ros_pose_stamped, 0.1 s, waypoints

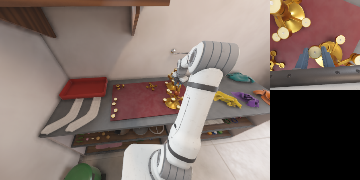R 605 -204 167, 12 -17 -98, -83 -55 -1, 30. Base. Camera 5 152 691, 71 2 -70, 3 -100 0
pose: {position: {x: 0.6055, y: -0.2039, z: 0.1665}, orientation: {x: 0.876, y: -0.470, z: 0.094, w: 0.046}}
gripper: {position: 0.0297}
base: {forward: 0.0000, left: 0.0000, turn_left: 0.000}

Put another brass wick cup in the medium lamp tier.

pose: {position: {x: 0.5815, y: -0.2209, z: 0.1597}, orientation: {x: 0.881, y: -0.463, z: 0.091, w: 0.048}}
gripper: {position: 0.0000}
base: {forward: 0.0005, left: 0.0000, turn_left: 0.000}
